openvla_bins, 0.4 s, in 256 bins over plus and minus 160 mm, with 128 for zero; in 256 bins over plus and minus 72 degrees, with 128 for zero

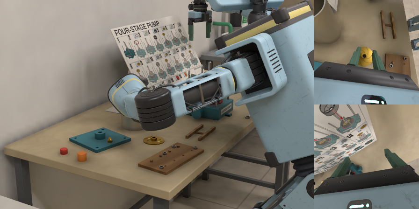R 202 -322 2271, 1 95 30, 77 -20 61, 101. L -12 68 1687, 45 56 70, 75 19 -63, 33. Base. Camera 638, 0 -95 -30

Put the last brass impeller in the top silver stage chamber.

128 128 128 128 128 128 235 128 146 134 128 128 128 77 128 128 128
